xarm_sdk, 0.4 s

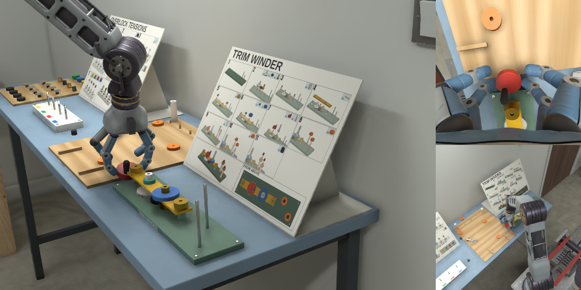R 131 -452 858, 23 1 -97, -12 -99 -3, 50, tips 18 -33 132, 18 33 132, -18 31 148, -18 -31 148. Base. Camera -1006 -36 1335, 81 -47 -35, -51 -86 -4
arm.set_servo_cartesian([131.0, -451.9, 857.7, -178.0, -13.1, -7.1])
arm.set_gripper_position(334)
arm.move_thumb(18.0, -32.7, 131.7)
arm.move_index(18.4, 32.9, 131.7)
arm.move_middle(-18.4, 31.4, 148.4)
arm.move_ring(-18.4, -31.5, 148.0)
base.move(0.0, 0.0, 0.0)

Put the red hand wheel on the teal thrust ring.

arm.set_servo_cartesian([132.3, -451.9, 864.0, -178.2, -13.0, -6.1])
arm.set_gripper_position(335)
arm.move_thumb(18.0, -32.8, 131.6)
arm.move_index(18.4, 33.6, 131.5)
arm.move_middle(-18.4, 20.9, 146.7)
arm.move_ring(-18.4, -20.8, 146.3)
base.move(0.0, 0.1, 0.0)
